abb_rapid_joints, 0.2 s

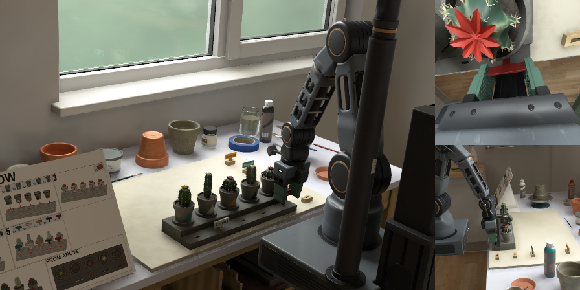R joints 14 11 145 3 21 -17, 331 -63 71, 6 0 -100, 1 -100 0, 51. Torso joints 434. Base. Camera -789 1238 846, 69 -63 -35, -65 -75 7
MoveAbsJ [13.8,10.5,144.7,2.8,21.2,-17.2], vmax, fine, tool0;
g_MoveTo 50.9;
Set_torso [433.8];
Set_base [0.0,0.0,0.0];

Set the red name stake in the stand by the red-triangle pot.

MoveAbsJ [13.9,11.2,144.7,2.9,20.5,-17.4], vmax, fine, tool0;
g_MoveTo 41.1;
